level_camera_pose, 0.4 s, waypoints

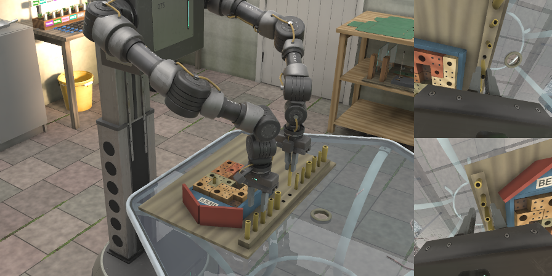R 161 921 1295, 0 100 0, -81 0 59, 34. L 291 905 1493, 1 100 -1, 80 -1 -59, 11. Base. Camera 1772, 0 47 88, 100 -1 0
R540730574500600500419500559034 L573726623501600499580499441011 B500500500

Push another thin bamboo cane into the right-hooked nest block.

L555717631500600500580499441000
